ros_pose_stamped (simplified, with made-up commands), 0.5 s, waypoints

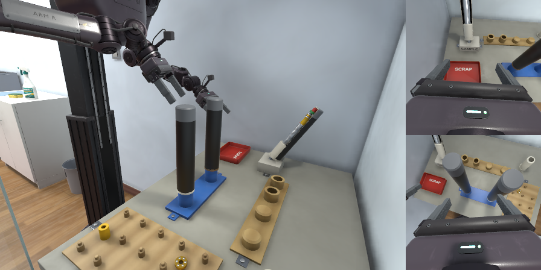R 359 -125 321, 58 10 -81, 15 -99 -1, 110. L 440 186 203, 78 -25 -58, -30 -95 0, 110. Base. Camera 617 -699 420, -27 90 -34, 96 29 3
right_pose: {position: {x: 0.3594, y: -0.1250, z: 0.3205}, orientation: {x: -0.947, y: -0.072, z: -0.310, w: 0.031}}
right_gripper: {position: 0.1100}
left_pose: {position: {x: 0.4399, y: 0.1865, z: 0.2034}, orientation: {x: 0.877, y: -0.138, z: 0.456, w: 0.069}}
left_gripper: {position: 0.1100}
base: {forward: 0.0000, left: 0.0000, turn_left: 0.000}

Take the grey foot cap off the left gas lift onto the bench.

right_pose: {position: {x: 0.3800, y: -0.0811, z: 0.3325}, orientation: {x: -0.978, y: 0.026, z: -0.205, w: 0.003}}
left_pose: {position: {x: 0.4400, y: 0.1870, z: 0.2032}, orientation: {x: 0.877, y: -0.138, z: 0.455, w: 0.069}}
base: {forward: -0.0001, left: 0.0000, turn_left: 0.000}
